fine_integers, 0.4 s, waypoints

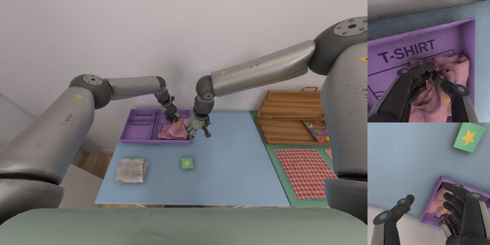R 507 -75 905, 15 0 -99, -40 91 -5, 61, tips 0 -40 145, 23 38 146, 0 39 147, -23 38 146. L 663 59 809, 1 -26 -96, -33 -91 24, 3, tips 0 13 145, 23 2 144, 0 -7 148, -23 1 144. Base. Head 0 52. Camera 131 0 1452, 62 0 -79, 0 -100 0
50708,-7472,90488,-6199,29330,-382,6074,0,-3990,14490,2303,3786,14638,0,3854,14670,-2303,3815,14626,66257,5905,80860,28416,-4738,815,278,0,1321,14500,2303,227,14424,0,-727,14829,-2303,88,14382,0,0,0,-15,9013

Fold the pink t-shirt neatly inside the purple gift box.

50721,-7524,90470,-6202,29333,-393,6084,0,-3945,14486,2303,3796,14631,0,3808,14661,-2303,3847,14629,66526,6468,80795,29117,-4888,730,5362,0,3975,14469,2303,-3383,14634,0,-3627,14594,-2303,-3397,14688,-24,-65,-3,-153,9003
